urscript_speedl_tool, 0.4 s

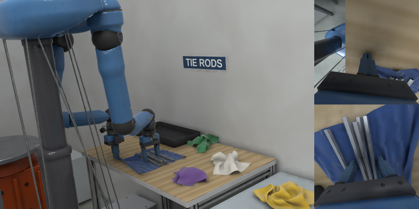R -93 669 1776, 0 100 0, -85 0 -53, 63. L -280 663 1832, 0 100 0, 80 0 60, 2. Base. Camera 1544, -2 22 98, 100 9 0

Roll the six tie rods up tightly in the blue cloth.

speedl(in_tool([0.000, 0.000, -0.001, 0.00, 0.00, 0.00]), a=5) # right
rq_move(105) # right
speedl(in_tool([0.000, 0.000, 0.000, 0.00, 0.00, 0.00]), a=5) # left
rq_move(245) # left
set_base([0.000, 0.000, 0.000])
